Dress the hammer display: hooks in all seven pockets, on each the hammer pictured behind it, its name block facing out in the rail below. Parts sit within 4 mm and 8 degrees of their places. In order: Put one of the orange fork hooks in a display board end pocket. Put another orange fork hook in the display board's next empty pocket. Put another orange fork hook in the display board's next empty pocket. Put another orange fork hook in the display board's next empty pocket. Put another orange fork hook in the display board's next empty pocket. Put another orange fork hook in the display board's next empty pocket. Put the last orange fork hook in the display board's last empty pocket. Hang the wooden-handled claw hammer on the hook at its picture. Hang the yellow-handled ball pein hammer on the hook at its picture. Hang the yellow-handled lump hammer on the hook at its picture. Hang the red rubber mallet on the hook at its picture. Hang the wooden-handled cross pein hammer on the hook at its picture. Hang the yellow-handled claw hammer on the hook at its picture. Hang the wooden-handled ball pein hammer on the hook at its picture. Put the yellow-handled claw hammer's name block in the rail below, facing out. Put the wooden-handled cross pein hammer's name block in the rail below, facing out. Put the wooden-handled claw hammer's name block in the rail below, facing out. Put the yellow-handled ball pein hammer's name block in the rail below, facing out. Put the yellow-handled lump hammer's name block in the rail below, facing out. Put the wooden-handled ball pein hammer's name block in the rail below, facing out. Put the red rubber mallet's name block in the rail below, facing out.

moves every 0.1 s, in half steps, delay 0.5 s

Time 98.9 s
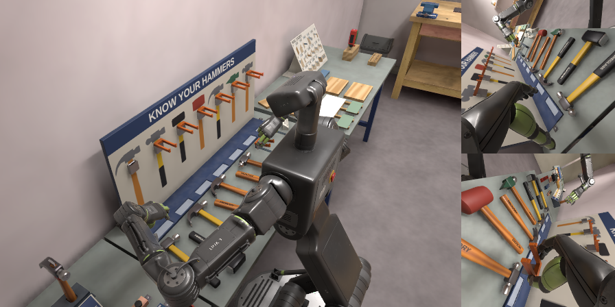C539 R529751582460588526447501415040t515519624i524574625m506574625r490542556l478542551e612744558 L427747454475594523432500427096t515512623i521394624m504394625r487393622l472396602e463699367

R423460430e399498527
R424460431e393496520
R424460431498500501500e386496510
R425460433e385492499
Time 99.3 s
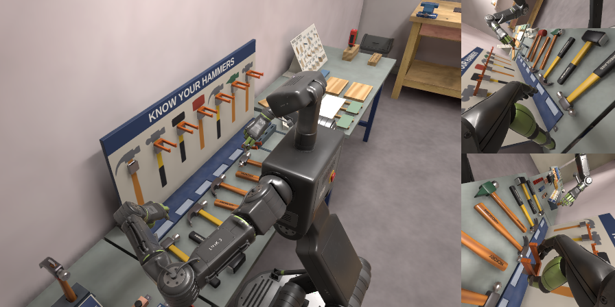C539 R513743567464590524447501415040t515519624i524574625m506574625r490542556l478542551e598742568 L427747454475594523432500427096t515512623i521394624m504394625r487393622l472396602e463699367

R424460431e383486491
R425460433e388482484
R425462433502498504500e393478477
R425460433e398474472
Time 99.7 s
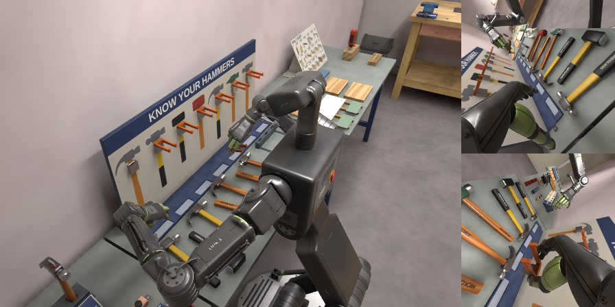C539 R496735552465591523447501415040t515519624i524574625m506574625r490542556l478542551e575741572 L427748454475594523432500427096t515512623i521394624m504394625r487393622l472396602e463699367

R427460434501500506500e406472466
R426460435502500508500
R425460438504500507500e423454473
R425460438504500507500e432432490
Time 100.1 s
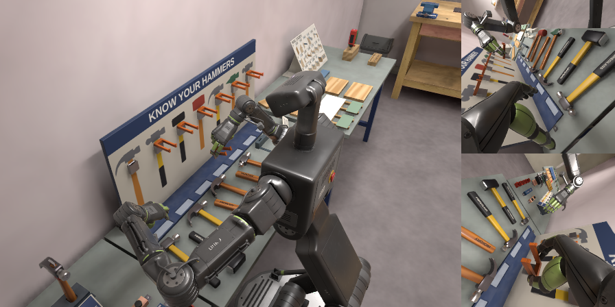C539 R478727537465591524447501415040t515519624i524574625m506574625r490542556l478542551e550737569 L427747454475594523432500427096t515512623i521394624m504394625r487393622l472396602e463699367

R425458438505500509500e442416501
R424460440503500510500e444422488
R422460441503500510500e441438465
R420460442506500511500
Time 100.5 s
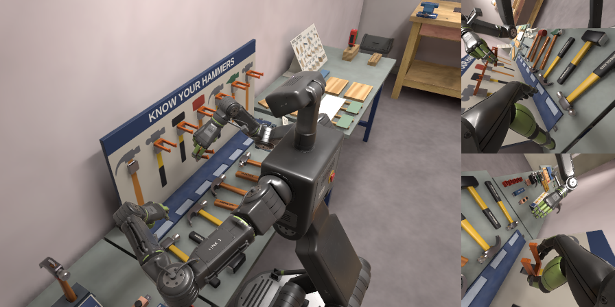C539 R461718523462589526447502415040t515519624i524574625m506574625r490542556l478542551e530729562 L427747454475594523432500427096t515512623i521394624m504394625r487393622l472396602e463699367

R420458445506498512500
R419460448506498512500e456434455
R417462453506500515500e465414467
R417470471505500513500e475414473
